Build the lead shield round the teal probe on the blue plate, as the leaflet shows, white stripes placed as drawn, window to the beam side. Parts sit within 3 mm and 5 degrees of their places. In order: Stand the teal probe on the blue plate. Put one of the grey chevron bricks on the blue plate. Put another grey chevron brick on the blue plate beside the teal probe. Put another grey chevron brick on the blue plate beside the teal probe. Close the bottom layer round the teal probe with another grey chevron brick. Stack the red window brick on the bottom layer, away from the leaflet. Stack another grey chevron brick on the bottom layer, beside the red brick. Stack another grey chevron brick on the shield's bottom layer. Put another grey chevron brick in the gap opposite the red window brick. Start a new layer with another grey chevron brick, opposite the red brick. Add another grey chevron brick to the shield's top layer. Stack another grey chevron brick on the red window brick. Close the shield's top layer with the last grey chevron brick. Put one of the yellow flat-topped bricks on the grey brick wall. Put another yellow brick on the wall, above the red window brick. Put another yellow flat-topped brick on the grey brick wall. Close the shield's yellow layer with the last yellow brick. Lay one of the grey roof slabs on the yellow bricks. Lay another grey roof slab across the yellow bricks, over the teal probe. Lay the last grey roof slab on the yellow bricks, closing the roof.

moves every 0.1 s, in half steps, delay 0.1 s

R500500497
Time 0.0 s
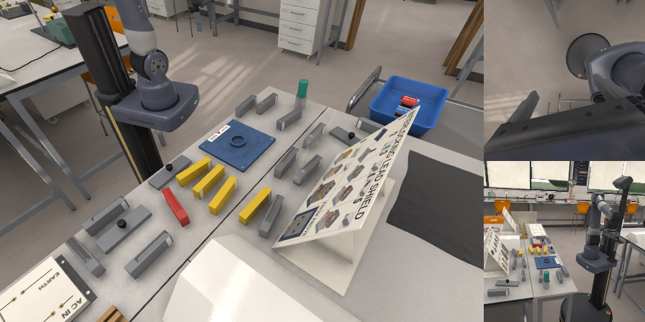C546 R462596545500600501466501406110e406518484

B504502495
B513506481
B524511465
R506500499 B534515451
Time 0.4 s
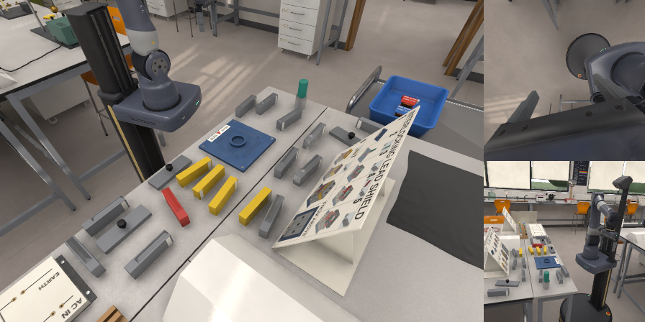C546 R468596542500600500462501407110e408518484

B541517442
B545518437
B542518441
B536516447
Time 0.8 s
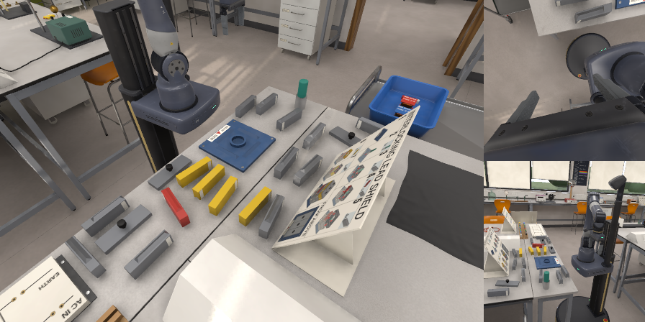C546 R499596527500600501445500417110e430518482

B526512461
B514506480
hold
hold
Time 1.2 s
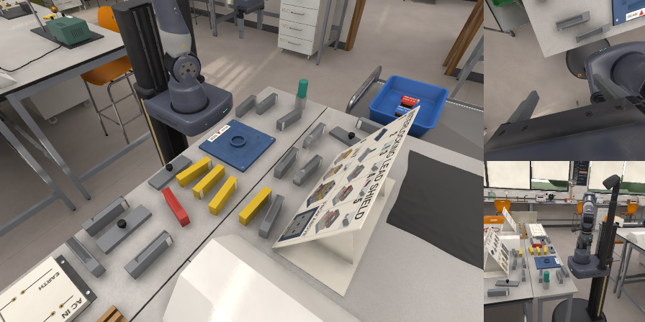C546 R509596520500600501439501421110e436518480

hold
hold
hold
hold
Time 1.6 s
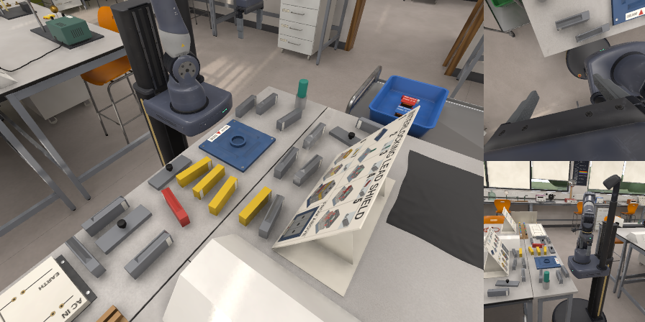C546 R509596520500600500439500421110e436518480

R505488494500500500460
R515478486500500500460
R540488470500498500460
R566506452500498500460
R586528439500498500463
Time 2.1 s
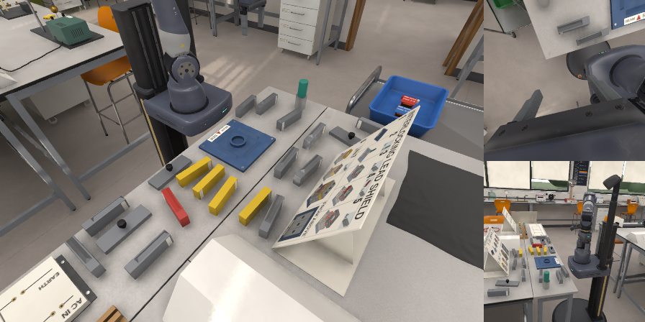C546 R515593516500600501440501420085e441518483

R592546434500498500500
R589560435498498499500
R587566435498496499500
R588568436
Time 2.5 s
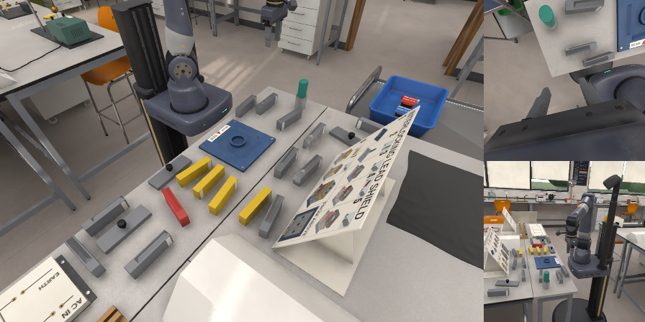C546 R535604502500600501441500419053e459519486

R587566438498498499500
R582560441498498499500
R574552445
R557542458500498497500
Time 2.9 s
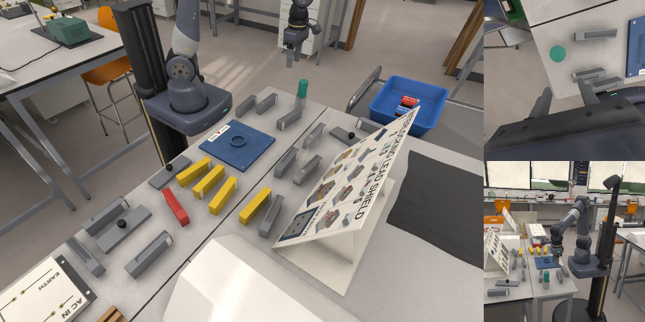C546 R553618488499600500442500418053e479525484

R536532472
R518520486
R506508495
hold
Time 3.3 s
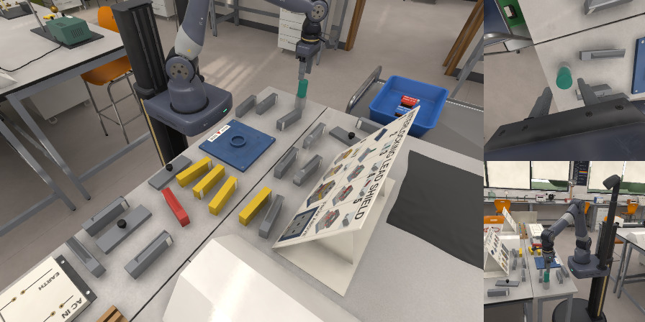C546 R561624483500600500443500418053e485528483

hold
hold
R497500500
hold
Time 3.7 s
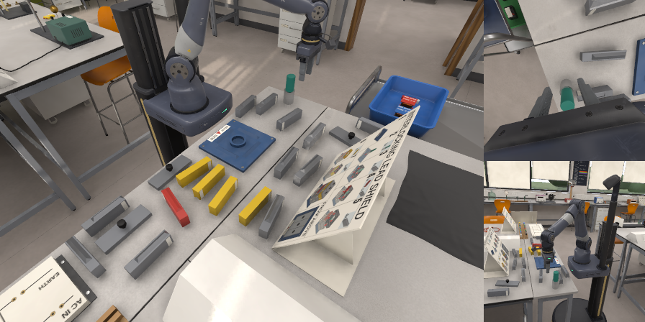C546 R561624483500600500443500418053e485528483

hold
R496488499
R493476502
R482478514
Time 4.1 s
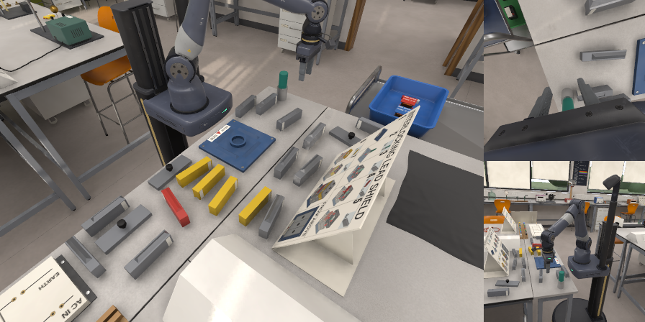C546 R561624483500600500443500418053e484527483

R468486529
R455494539
R451504545
R459512537
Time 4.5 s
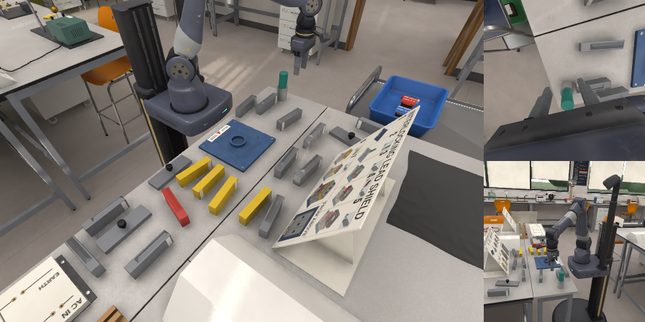C546 R553621490501600500443500418053e477524486

R472514524
R486510509
R494506501
hold
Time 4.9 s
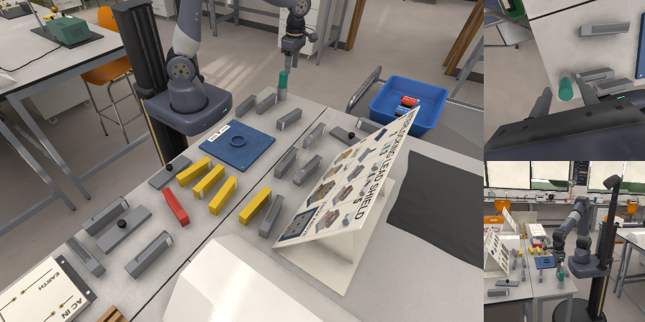C546 R549623495500600500443500418053e475523487

hold
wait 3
R497498498
hold
hold
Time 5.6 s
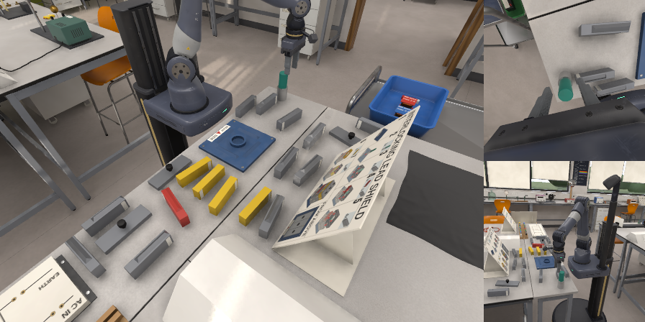C546 R548624495500600500443500418053e475523487

hold
R498486499
R494476501
R483482512500506500500
R473496522500512500500
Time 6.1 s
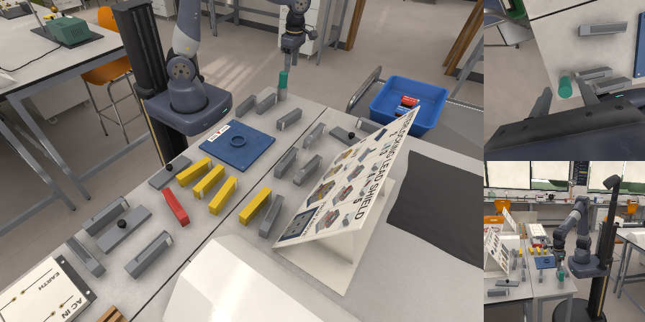C546 R547620496500600500441500419053e472522487

R475508524500512500500
R480516517500508500500
R488514509500504500500
R494506501
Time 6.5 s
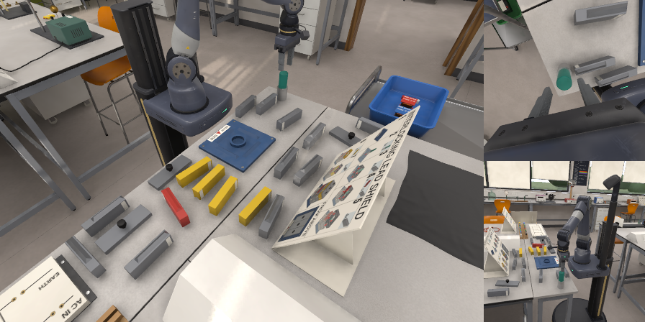C546 R543623500501600500436500423053e471522488

hold
R498500499
R498500499
hold
R498502499
R498512499
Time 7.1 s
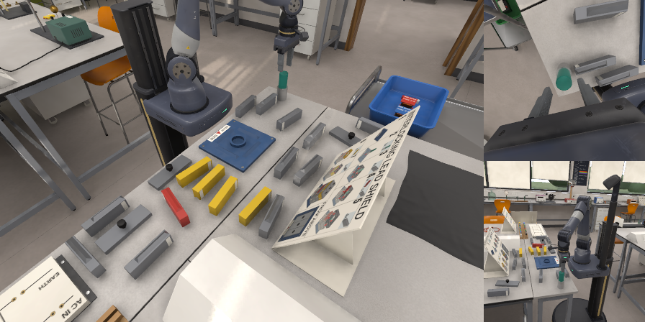C546 R543623500500600500436500423053e471522488

R498526499
R499546502
R497556500
R498546499
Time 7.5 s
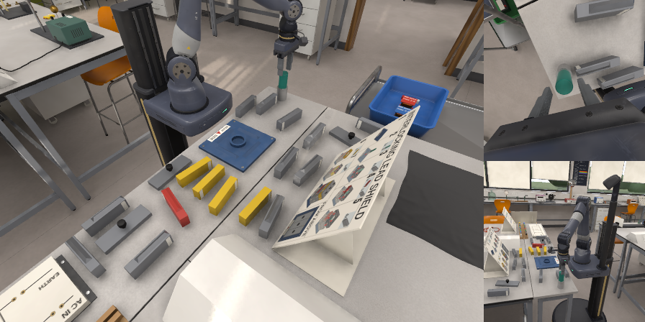C546 R543630501500600500436500423053e474523489

R497528498
R497514498
hold
hold
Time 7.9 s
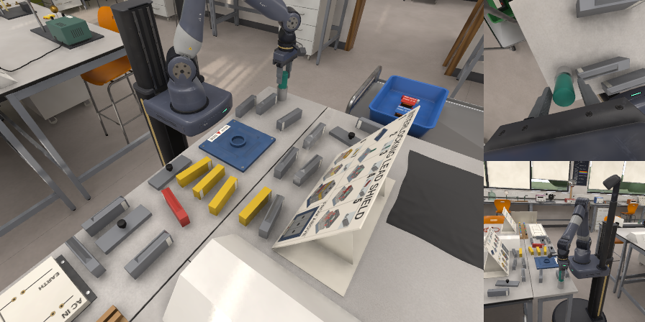C546 R543637501500600500436500423053e478525489

hold
R498498499500500500460
R498498499500500500460
R498498499500500500460
R498498499500500500460
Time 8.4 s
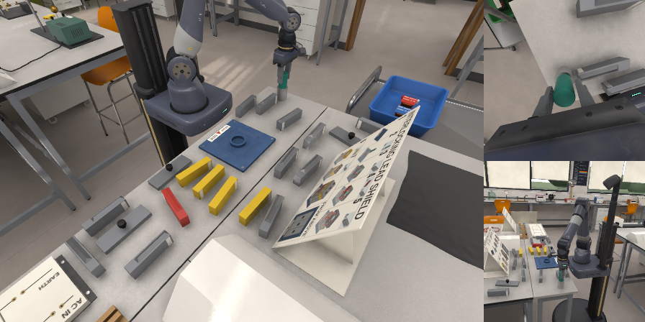C546 R543637501500600500436500423036e478525489

R498500499500500500464
hold
R498492499
R498480499
R498456499
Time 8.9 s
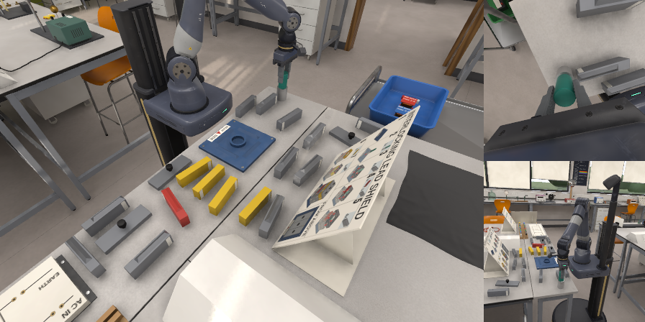C546 R543636501500600500436500423036e477524489

R497430498
R491418486
R480426467500502500500
R465450443500504500500
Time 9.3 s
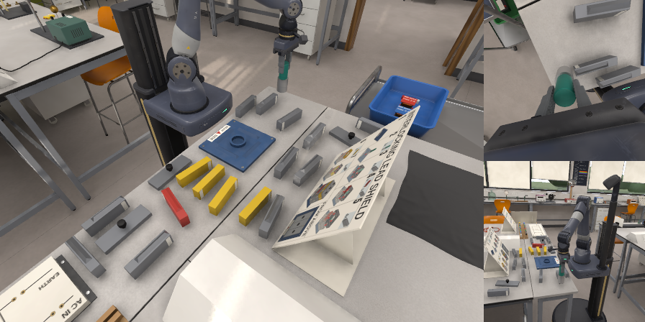C546 R542622498500600500436500423036e467521487

R449480421500504500500
R441498408500504500500
R438506403500506500500
R436508402500506500500
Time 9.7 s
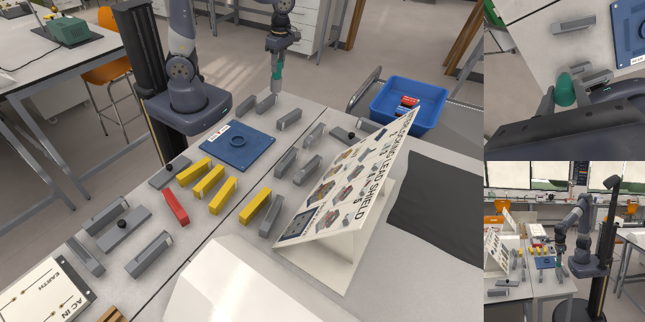C546 R531618481500600500433500426036e455518483

R437508405500504500500
R437508405499504502500
R438510403499506502500
R439510404
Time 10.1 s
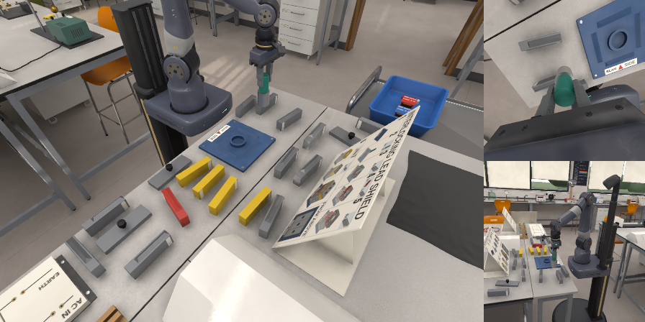C546 R517621460500600500430500428036e448518482

R441508405500504500500
R439508404499506502500
R443508409499506502500
R450510420
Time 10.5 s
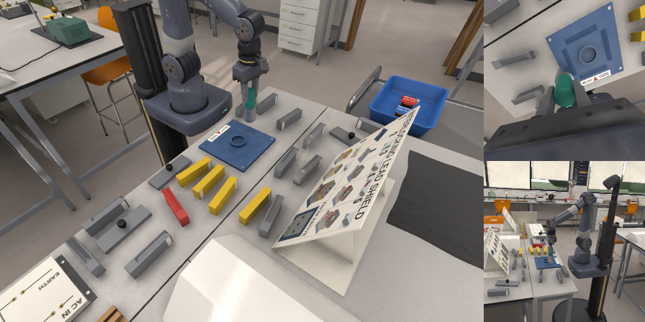C546 R503623439500600500428500431036e447518480

R459512434498502499500
R472510454
R483510472499502502500
R492508487
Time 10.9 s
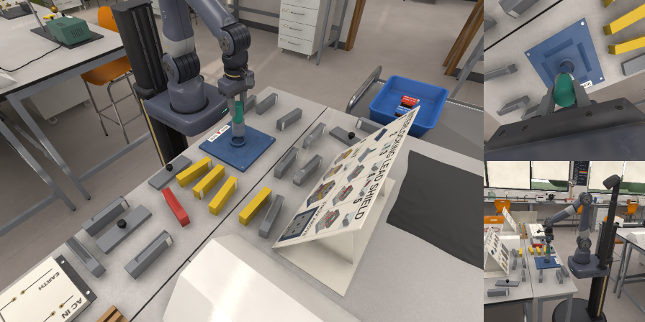C546 R495626427501600500426500432036e449518477

hold
hold
hold
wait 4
R502502501
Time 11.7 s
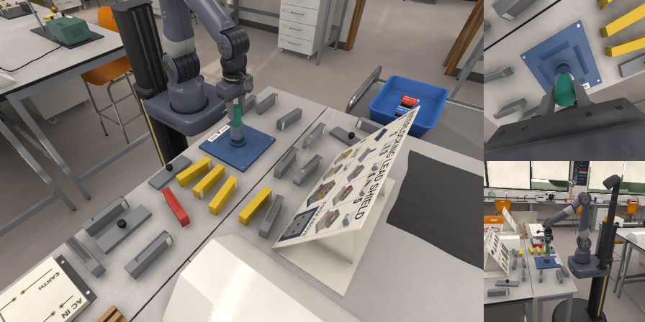C546 R495627426500600500426500433036e450518476

R503508500
R502516497
R502520497
R501520498
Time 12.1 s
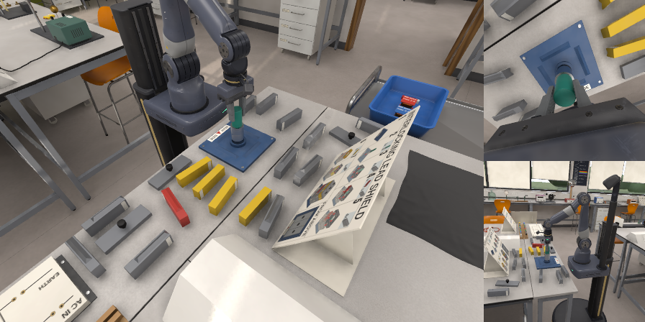C546 R496630425500600500426500433036e452518474

R499518502
R499512502
R498504499
R498498499
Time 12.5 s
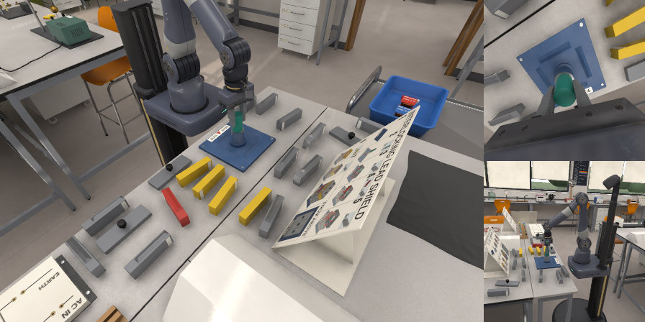C546 R496634425500600500426500433036e453519472

hold
hold
R500500500
R500502500
hold
hold
hold
R500498500
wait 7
R500500500500500500510
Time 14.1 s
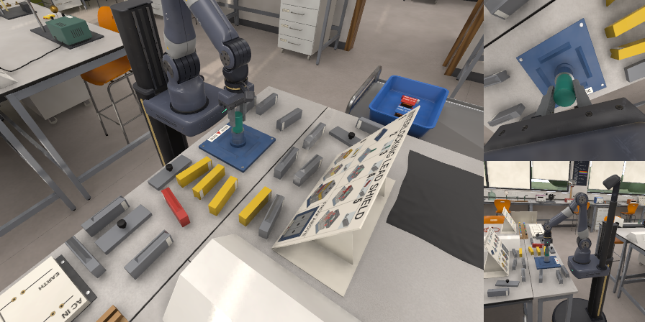C546 R496634425500600500426500433036e454519472

R500500500500500500507
hold
hold
R497496500
R497486500
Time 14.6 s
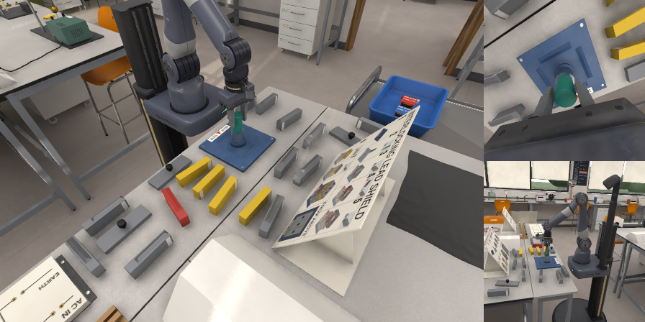C546 R496634425500600500426500433043e454519472

R498474499
R501456498
R506446495501506498500
R529460482505522496500
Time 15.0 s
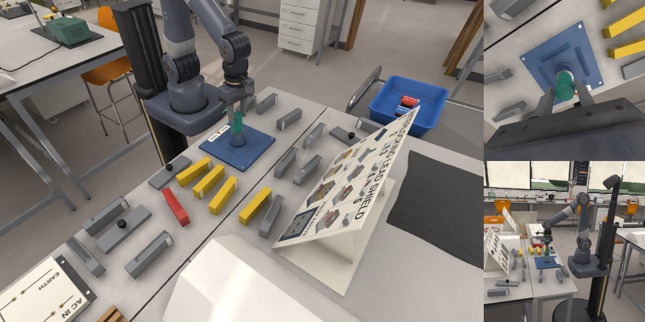C546 R496627425500600500426500433043e450518476

R550482467509540494500
R572506454513554492500
R584522448517564490500
R589530445519568492500
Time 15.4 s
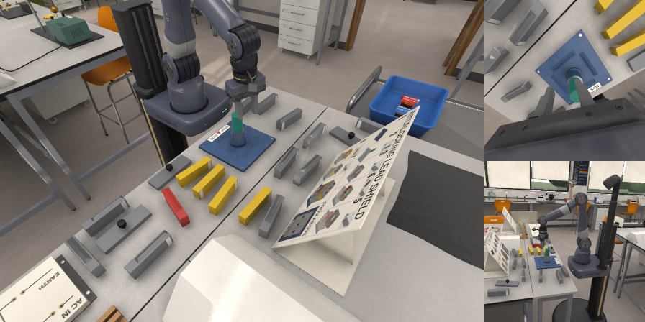C546 R509624417506600507408508462043e460521464

R588532443520566493500
R589536445522568494500
R588538446522568497500
R589536445526566499500
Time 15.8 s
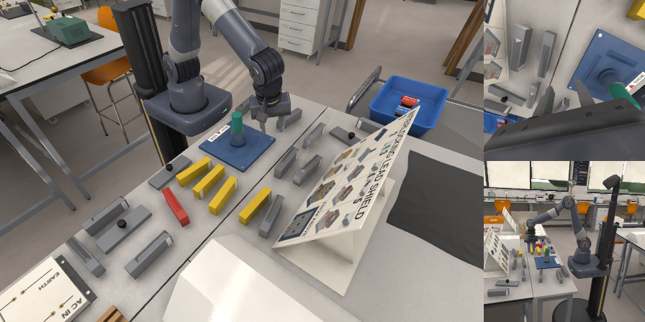C546 R528632405516597518402514514043e474531447

R587534445526564499500
R579530449524558501500
R567526458523550502500
R550522470517538500500
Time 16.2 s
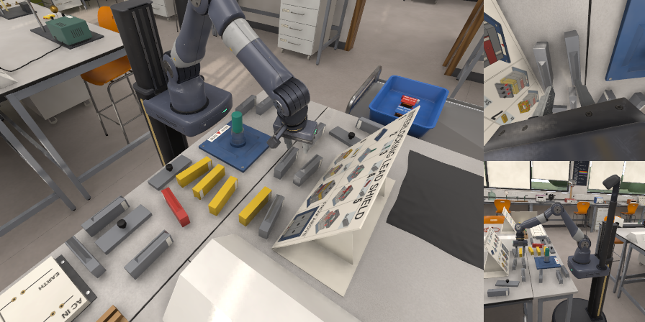C546 R546639393525593527418505558043e485545433

R533520480513524500500
R517512490506512499500
R504506498
R499500502
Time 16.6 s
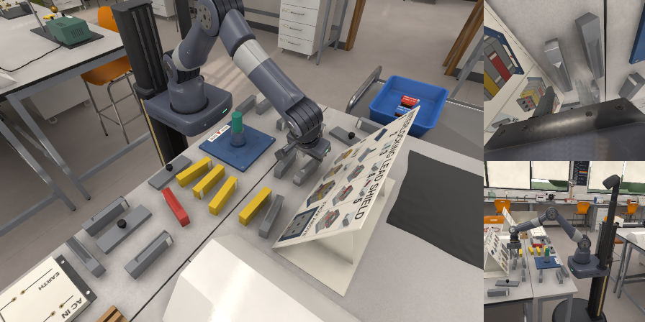C546 R553643389529591530428500570043e488550429

hold
R499498502500500500500
hold
R497500500
R497508500
R497518500
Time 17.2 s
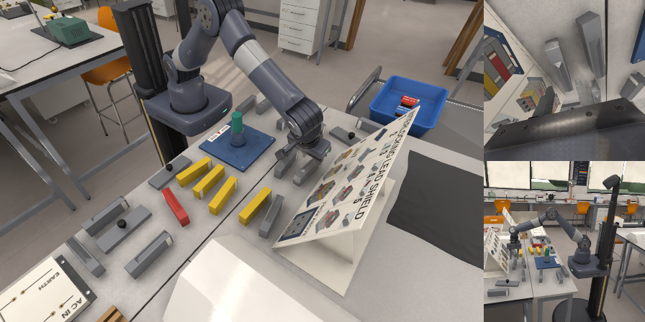C546 R553643389529591530429500570043e488551429

R496532502
R496544502
R497546500
R499540502
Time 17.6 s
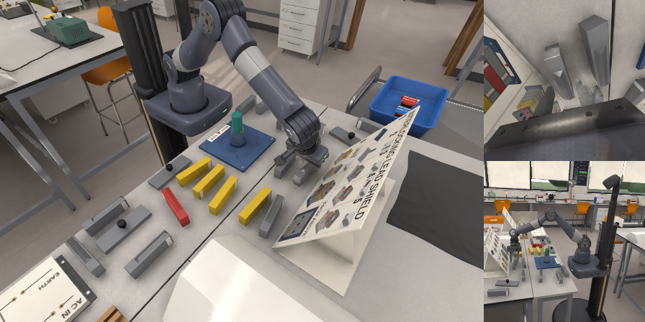C546 R553651389529591530428500570043e490555427

R499526502
R499514502
hold
hold
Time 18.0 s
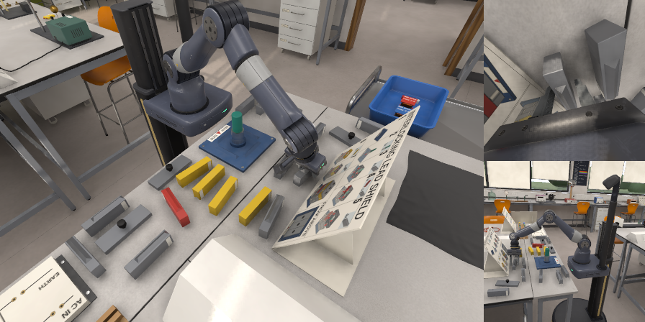C546 R553657389529591530428500570043e490557426

hold
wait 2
R496498502
hold
hold
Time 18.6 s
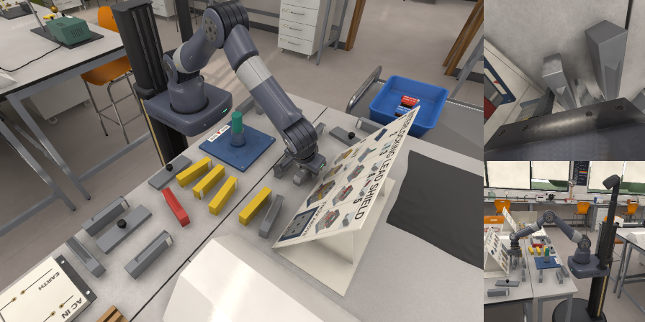C546 R552657389529591530429500570043e490556426

R499498502500500500460
R499498502500500500460
R499498502500500500462
hold
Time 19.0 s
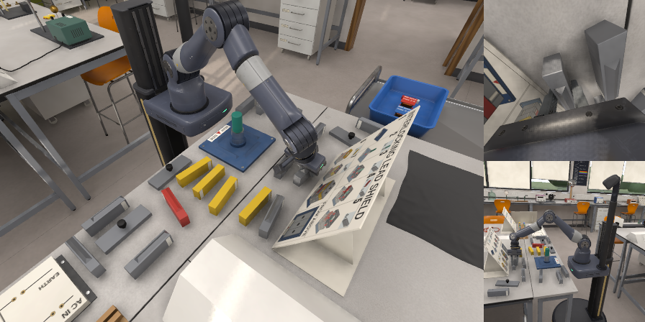C546 R553657389529591530429500570025e490556426

hold
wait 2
R499490502
R499478502
R497452500
